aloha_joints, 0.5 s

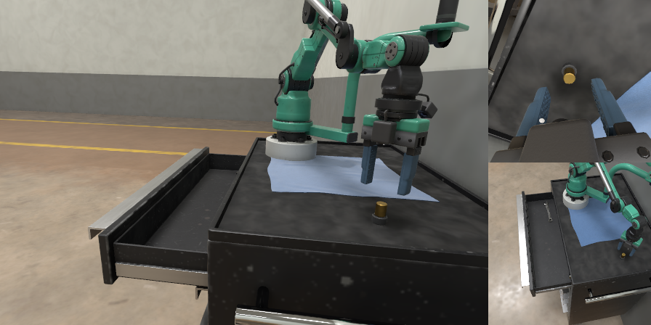R joints -63 46 119 0 90 63, 192 375 176, 1 0 -100, 0 -100 0, 46. Camera 611 577 316, -59 -76 -27, -80 60 3
[-1.100, 0.805, 2.069, -0.004, 1.565, 1.099, 0.61]

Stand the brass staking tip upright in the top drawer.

[-1.100, 0.924, 2.200, 0.004, 1.567, 1.099, 0.61]
